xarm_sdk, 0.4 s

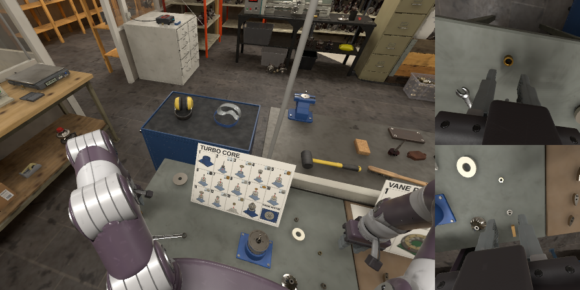R 333 -320 1095, 1 0 -100, 0 -100 0, 32. L 313 475 951, 1 -1 -100, 100 -3 1, 34. Base. Camera 20 24 1764, 67 19 -72, 28 -96 0
right.set_servo_cartesian([333.3, -319.7, 1094.6, 179.7, -0.5, 0.3])
right.set_gripper_position(292)
left.set_servo_cartesian([313.1, 474.6, 950.5, 179.6, 0.4, 88.5])
left.set_gripper_position(308)
base.move(0.0, 0.0, 0.0)

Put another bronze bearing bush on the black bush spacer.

right.set_servo_cartesian([333.3, -320.2, 1094.4, 179.8, -0.5, 0.3])
left.set_servo_cartesian([312.7, 485.0, 942.7, 179.5, -0.3, 88.6])
